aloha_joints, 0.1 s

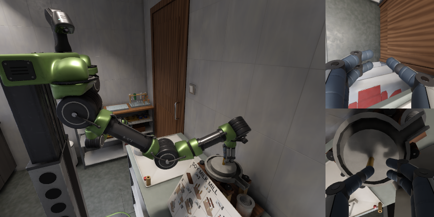R joints 14 46 67 40 -100 114, 722 -310 262, 0 0 -100, -44 -90 0, 20, tips 0 -18 145, 12 19 147, -12 19 147. L joints 70 -12 104 68 -59 81, 356 577 73, 48 36 -80, 87 -9 48, 22, tips 0 20 145, 12 -19 146, -12 -18 147. Torso joints 679. Base. Camera 152 -795 805, 36 86 -36, 92 -39 -1
[1.214, -0.209, 1.808, 1.190, -1.028, 1.417, 0.17, 0.000, 0.020, 0.145, 0.012, -0.019, 0.146, -0.012, -0.018, 0.147, 0.244, 0.805, 1.166, 0.692, -1.740, 1.988, 0.16, 0.000, -0.018, 0.145, 0.012, 0.019, 0.147, -0.012, 0.019, 0.147, 0.679, 0.000, 0.000, 0.000]

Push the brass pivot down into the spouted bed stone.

[1.209, -0.209, 1.808, 1.187, -1.023, 1.420, 0.18, 0.000, 0.021, 0.145, 0.012, -0.019, 0.146, -0.012, -0.018, 0.147, 0.244, 0.793, 1.127, 0.684, -1.705, 1.959, 0.17, 0.000, -0.020, 0.145, 0.012, 0.019, 0.147, -0.012, 0.019, 0.147, 0.678, 0.000, 0.000, 0.000]
